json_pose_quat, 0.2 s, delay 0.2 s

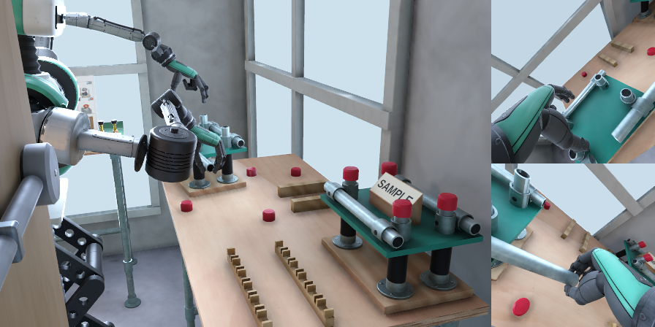R 455 43 141, 0 0 -100, 100 -4 0, 18, tips 15 30 124, 21 64 125, 4 63 125, -12 59 122, -27 60 109. L 463 349 282, 0 1 -100, -99 16 0, 87, tips 15 4 124, 24 -98 125, 6 -98 125, -10 -41 66, -21 -39 59. Base. Camera 195 -1189 566, 27 91 -32, 95 -30 -3
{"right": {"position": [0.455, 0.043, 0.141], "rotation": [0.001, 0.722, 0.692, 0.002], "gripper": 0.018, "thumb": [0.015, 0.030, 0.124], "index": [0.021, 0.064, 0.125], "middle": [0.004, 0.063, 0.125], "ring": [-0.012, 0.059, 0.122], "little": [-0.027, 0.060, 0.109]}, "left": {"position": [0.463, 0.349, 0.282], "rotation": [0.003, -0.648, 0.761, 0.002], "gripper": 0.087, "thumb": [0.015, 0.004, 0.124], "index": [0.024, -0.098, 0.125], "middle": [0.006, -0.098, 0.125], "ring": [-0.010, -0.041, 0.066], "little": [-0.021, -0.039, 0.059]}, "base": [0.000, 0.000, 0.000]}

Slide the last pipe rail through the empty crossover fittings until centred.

{"right": {"position": [0.449, 0.065, 0.149], "gripper": 0.003, "thumb": [0.016, 0.040, 0.122], "index": [0.021, 0.057, 0.123], "middle": [0.004, 0.060, 0.124]}, "left": {"gripper": 0.088, "thumb": [0.015, 0.005, 0.125], "middle": [0.006, -0.099, 0.125], "little": [-0.022, -0.039, 0.060]}}
